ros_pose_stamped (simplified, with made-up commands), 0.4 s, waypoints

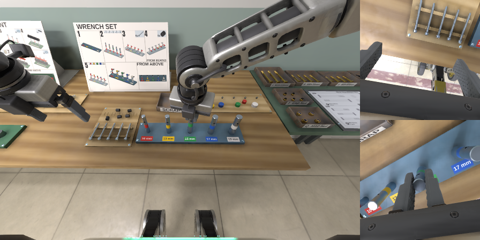R 406 -38 100, 25 -7 -97, -28 -96 0, 16. L 348 314 168, 17 0 -99, -1 -100 0, 110. Base. Head 0 50. Camera 117 0 429, 64 0 -77, 0 -100 0
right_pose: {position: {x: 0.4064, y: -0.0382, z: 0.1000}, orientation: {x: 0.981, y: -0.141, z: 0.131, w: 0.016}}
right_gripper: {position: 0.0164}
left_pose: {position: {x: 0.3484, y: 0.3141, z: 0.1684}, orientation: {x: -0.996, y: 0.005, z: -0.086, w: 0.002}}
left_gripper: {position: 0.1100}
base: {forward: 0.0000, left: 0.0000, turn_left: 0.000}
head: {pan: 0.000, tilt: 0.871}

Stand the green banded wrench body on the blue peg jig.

right_pose: {position: {x: 0.4065, y: -0.0381, z: 0.0898}, orientation: {x: 0.981, y: -0.141, z: 0.130, w: 0.017}}
right_gripper: {position: 0.0000}
